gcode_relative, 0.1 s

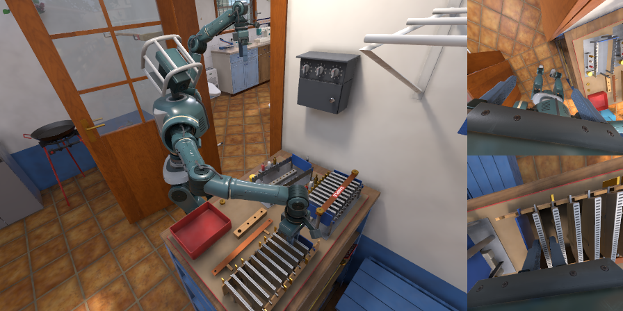R 402 -647 983, -1 0 -100, -82 -57 1, 19. L 396 131 1448, 0 0 -100, 0 -100 0, 110. Base. Camera 193 -1086 1683, 7 82 -57, 99 -14 -9

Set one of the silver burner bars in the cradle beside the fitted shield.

T1 G91 G1 X-0.1 Y0.1 Z0.0 A-0.4 B-0.3 C0.0 S0.1
